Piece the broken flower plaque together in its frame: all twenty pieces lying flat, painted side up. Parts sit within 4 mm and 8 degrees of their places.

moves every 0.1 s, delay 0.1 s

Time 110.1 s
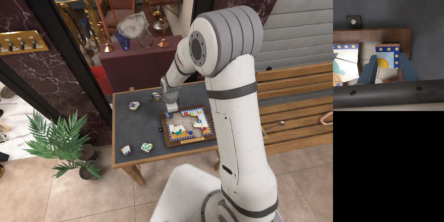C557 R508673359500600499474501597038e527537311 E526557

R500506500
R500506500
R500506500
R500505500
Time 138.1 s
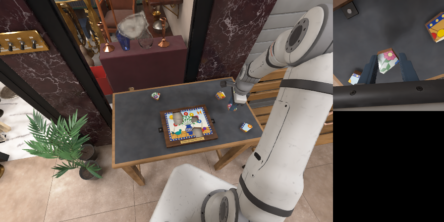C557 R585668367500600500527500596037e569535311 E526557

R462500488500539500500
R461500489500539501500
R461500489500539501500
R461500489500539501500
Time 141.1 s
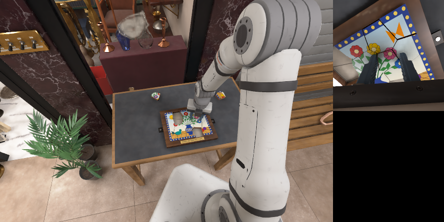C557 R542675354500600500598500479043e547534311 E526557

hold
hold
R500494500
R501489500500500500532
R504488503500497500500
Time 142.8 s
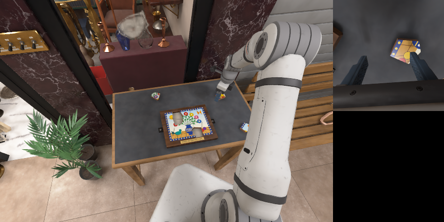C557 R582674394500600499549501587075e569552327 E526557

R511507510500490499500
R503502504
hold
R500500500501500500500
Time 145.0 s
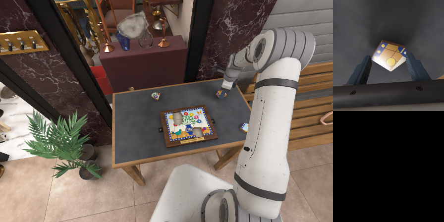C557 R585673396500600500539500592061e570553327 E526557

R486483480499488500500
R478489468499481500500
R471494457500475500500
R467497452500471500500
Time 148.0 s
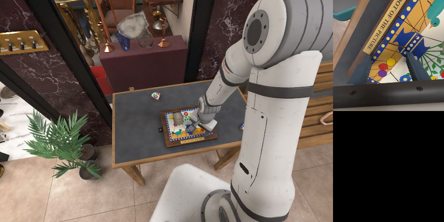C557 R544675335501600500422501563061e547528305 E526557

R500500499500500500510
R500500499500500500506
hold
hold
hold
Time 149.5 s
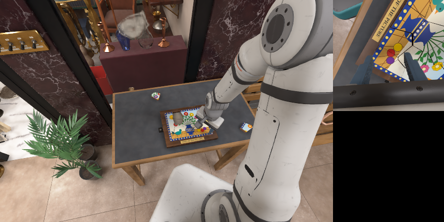C557 R555670336500600500426500567054e554525300 E526557

R558500507500508500500
R560500506500508500500
R561501506500508499500
R561505506500509499500
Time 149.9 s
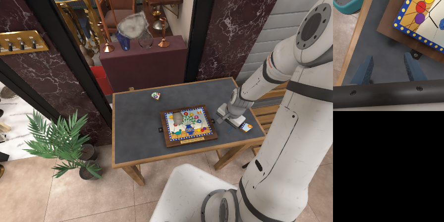C557 R580670339500600500434500575054e569527301 E526557

R559508506500509499500
R553511506500507499500
R545511505500506499500
R530509503
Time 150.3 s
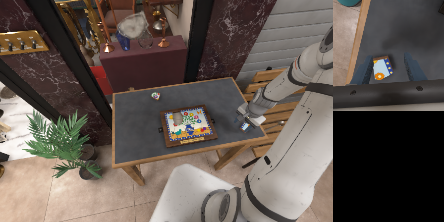C557 R602674342500600500443500582054e582532303 E526557

R516506501500502500500
R505503501
hold
R500500500
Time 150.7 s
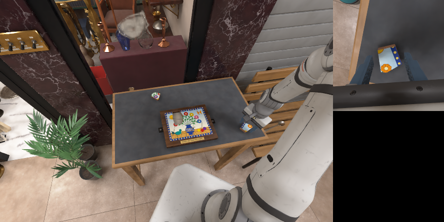C557 R606676343500600500444500583054e585534304 E526557

hold
R500501500
R500505501
R500509501
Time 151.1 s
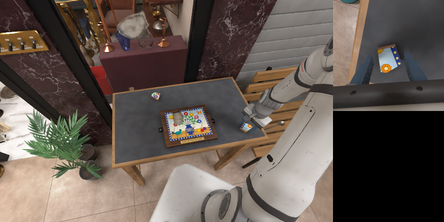C557 R606676343500600500444500583054e585535305 E526557

R500510501
R500509501
R500506501
R500503500500500500483
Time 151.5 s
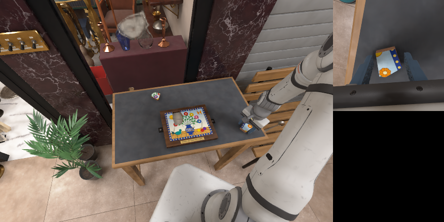C557 R606680343500600500444500583054e587537307 E526557

hold
hold
hold
hold
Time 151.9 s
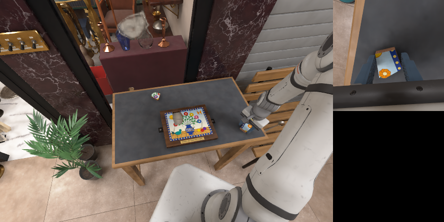C557 R606680343500600500444500583041e587538307 E526557

hold
R500498500
R500488500500500500495
R500478500
R496474500500501500500
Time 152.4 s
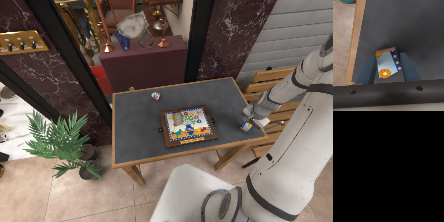C557 R606676343500600500444500583041e585535305 E526557

R489477502500502500500
R475484506500505500500
R460489508500509500500
R446494511500512500500
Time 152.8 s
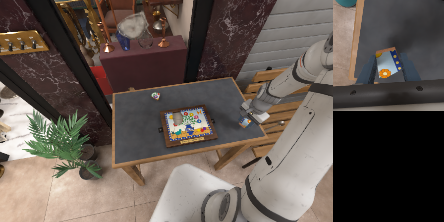C557 R596669345500600500450500587041e577529301 E526557

R439498513500513500500
R437500513500513501500
R436500513500513501500
R436500513500514501500
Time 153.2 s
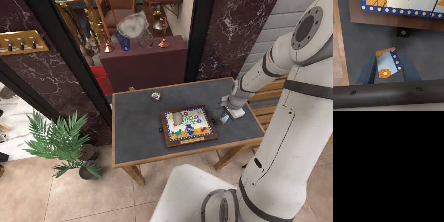C557 R570668350501600499468501595041e563528304 E526557

R436500514500514501500
R436500514501514501500
R436501513501513501500
R436503513500513501500
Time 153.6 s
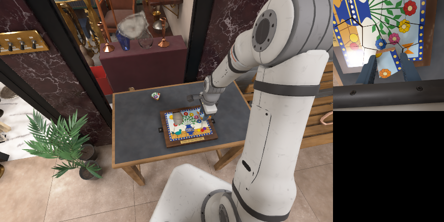C557 R544668355501600500487500599041e548530307 E526557

R437505513500513501500
R443505512500512501500
R453506510500510501500
R469505507500507501500
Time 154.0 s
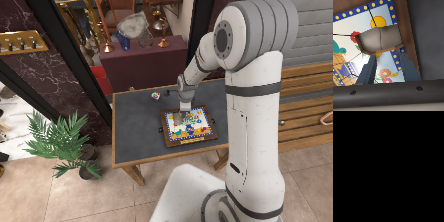C557 R520670360501600500505500600041e535534310 E526557

R484504504500504500500
R494501501
hold
hold
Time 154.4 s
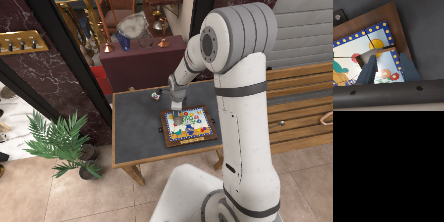C557 R516672361501600500508500600041e532536311 E526557

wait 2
R500500500
R500502501
R499504501
R500505501
R500505500
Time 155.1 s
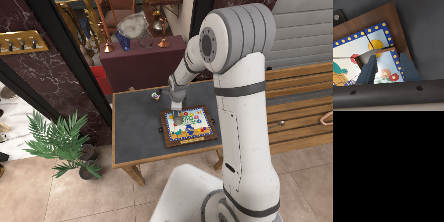C557 R516673361501600500508500600041e532537312 E526557

R500505500
R500505500
R500505500
R500506500
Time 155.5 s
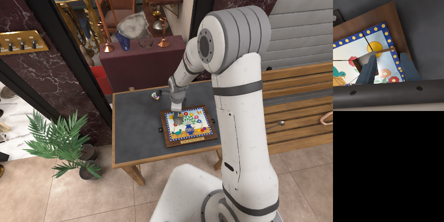C557 R516675361501600500508500600041e531538313 E526557

R500505500
R500503500
R500501499
hold
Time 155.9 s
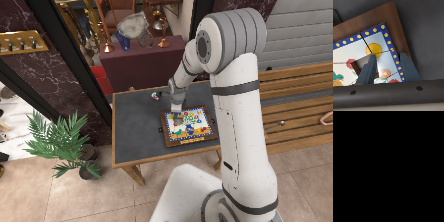C557 R516677361501600500508500600041e531539314 E526557

R500500500
hold
R500500500500500501510
R500500500500500501506
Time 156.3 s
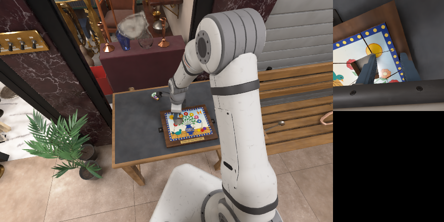C557 R516677361501600500508500600041e531539314 E526557

hold
hold
hold
R500495500
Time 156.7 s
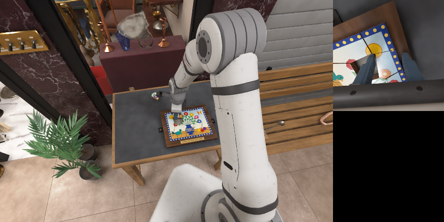C557 R516677361500600500508500600047e531539314 E526557

R500488500500500500524
R498484502500499500500
R495486505500497499500
R487490515500492499500
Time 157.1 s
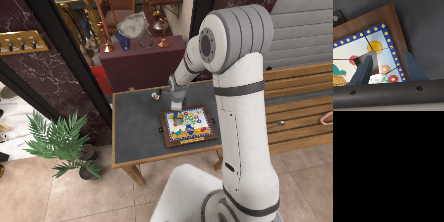C557 R515672362500600500506500600065e532536312 E526557

R479494526500486500500
R472497534500482500500
R468500539500479500500
R466503541500478500500
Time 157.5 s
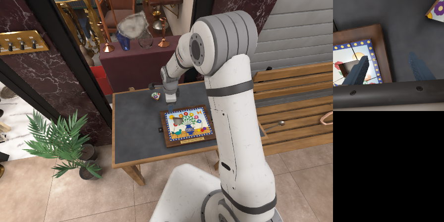C557 R504670375501600499482501598071e526543316 E526557

R466507541500478500500
R468510538501479500500
R472511534501482501500
R480510525500487501500
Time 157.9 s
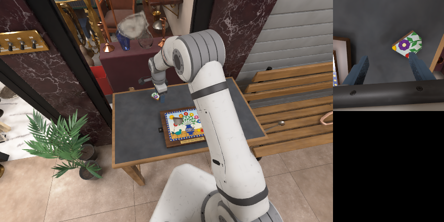C557 R491674391500600500453501588071e519556324 E526557

R489508514500492500500
R495504506
hold
hold
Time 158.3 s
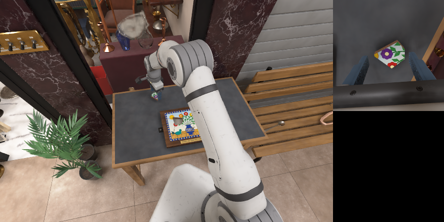C557 R487676395501600499447501585071e517562327 E526557

R500501500
R500504500
R501507501
R501508501
R501508501
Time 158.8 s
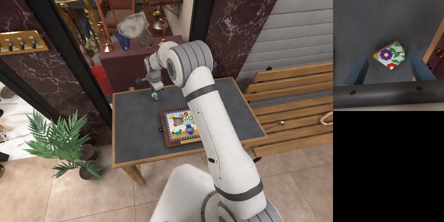C557 R488678395500600499447501585071e517563328 E526557

R500506500
R500503500500500500483
hold
hold
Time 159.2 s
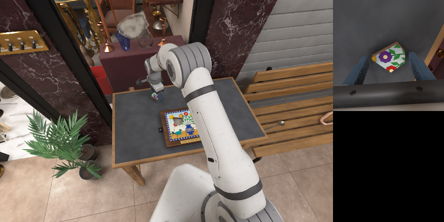C557 R488680395500600499447501585069e517564328 E526557

hold
hold
hold
R500498500500500500495
R500488499
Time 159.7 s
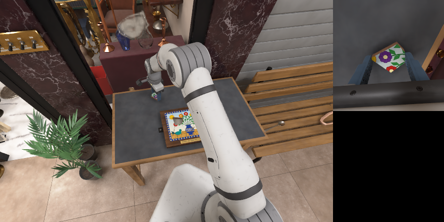C557 R488680395500600499447501585058e517564328 E526557

R500477499
R501474498500502500500
R503477496500507500500
R507484490500516500500
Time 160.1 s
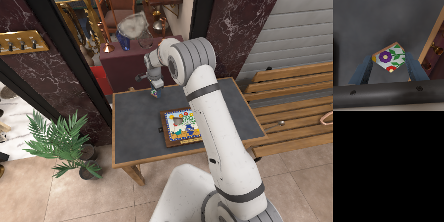C557 R488671394500600500451501587058e519558325 E526557

R510488485500526500500
R513494480500534500500
R515498477500539500500
R517500475500541500500
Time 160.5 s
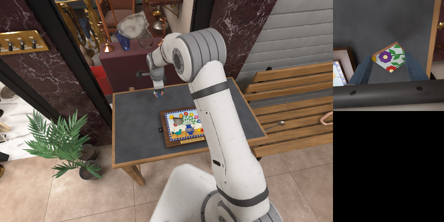C557 R493668387500600500495500600058e521550320 E526557

R517499475500541501500
R516499475500541501500
R516500475499541500500
R515500476499541500500
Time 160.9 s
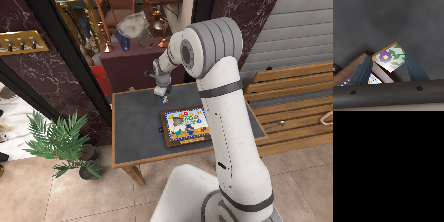C557 R500668376500600500552500585058e525543316 E526557

R516500476500541500500
R516499475500541500500
R516499475500541500500
R516500476500542500500
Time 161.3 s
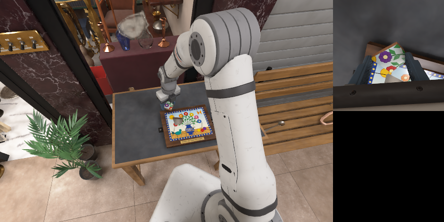C557 R507668366500600500591500541058e528537311 E526557

R516501476499542500500
R516502476499541501500
R516504476500540500500
R514505478500536500500
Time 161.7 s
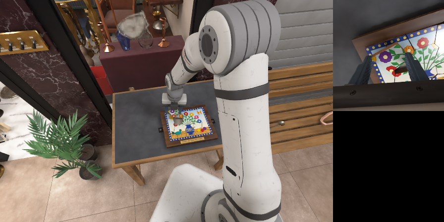C557 R514669356500600500598500482058e532533307 E526557

R511505482500530500500
R508505488500520500500
R504504494500511500500
hold
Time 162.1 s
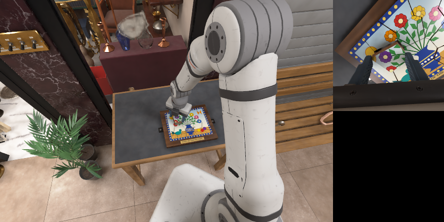C557 R518671351500600500588500452058e533532306 E526557

R500500500
R500500500500500500500
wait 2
R500501500500501500500
R500503500
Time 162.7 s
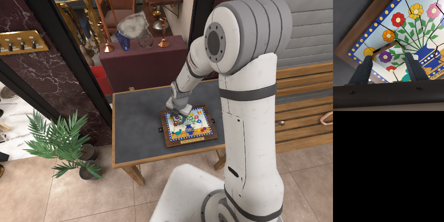C557 R518671350500600500587500451058e533532306 E526557

R500505501500501500500
R500505501
R500505500
R500505499
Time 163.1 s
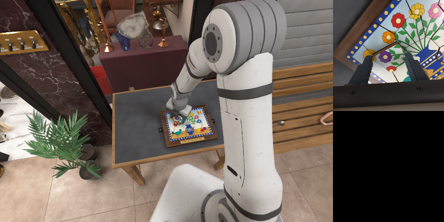C557 R518674351500600500587500450058e532533308 E526557

R500506499
R500504500
hold
hold
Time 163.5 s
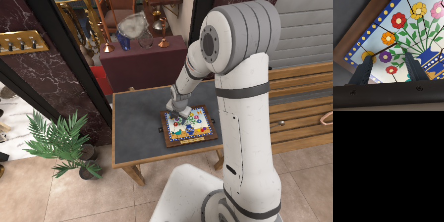C557 R518675351500600500587500450058e532534309 E526557

R500499500500500500510
R500500500500500500506
hold
hold
hold
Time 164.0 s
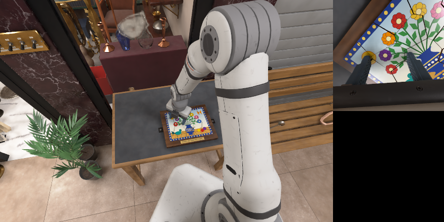C557 R518675351500600500587500450064e532534309 E526557

hold
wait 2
R500470500
R499441499500500500540
R497431496500500500540
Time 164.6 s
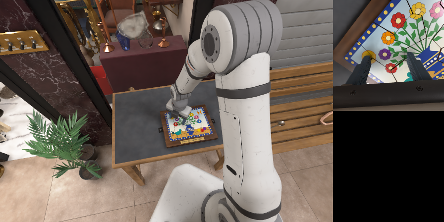C557 R518667350500600500587500450064e535527300 E526557

R493440492500500500540
R482453484500500500536
R471464473
R461479464
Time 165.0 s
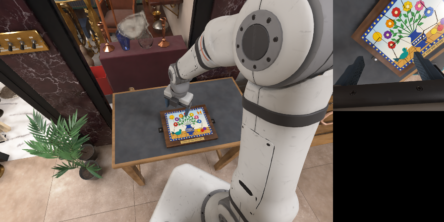C557 R512644346500600500587500450097e537518283 E526557

R456491460
R455497458
R455499458
R460501462499500501500
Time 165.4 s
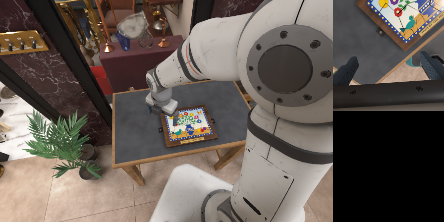C557 R495640329501600501587500450110e532516274 E526557

R466501469
R477500479
R487500488
hold
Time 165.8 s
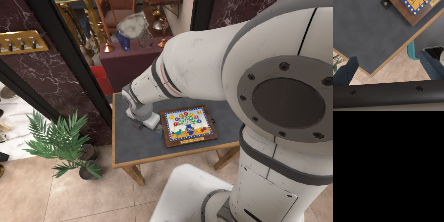C557 R483640317500600500587500450110e529515271 E526557

hold
hold
hold
hold
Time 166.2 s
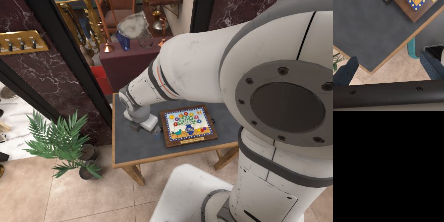C557 R482640317500600500587500450110e529515270 E526557

R500500500
hold
hold
hold
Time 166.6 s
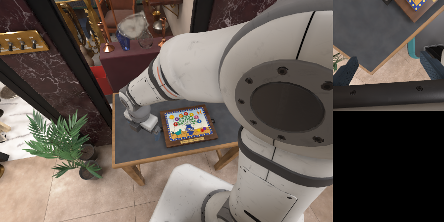C557 R482640317500600500587500450110e529515270 E526557

hold
hold
hold
hold
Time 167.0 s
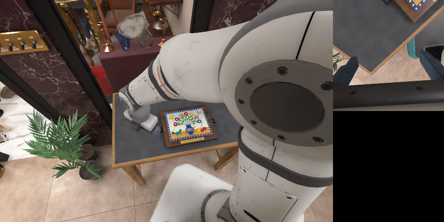C557 R482640317500600500587500450110e529515271 E526557

done
